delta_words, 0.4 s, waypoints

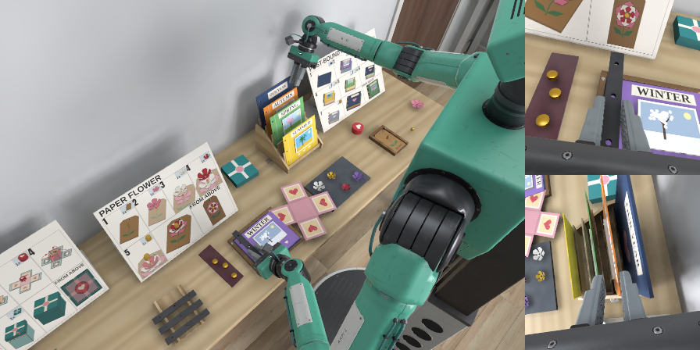R 138 997 1168, -28 86 -43, -67 14 73, 18. L -10 1187 556, -59 53 61, 72 0 69, 19. Base. Camera 2068, 1 81 59, 100 -1 0

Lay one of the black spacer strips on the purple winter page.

R right 0 L right 3 down 6 away 2 cw 1 close 19 B500500500
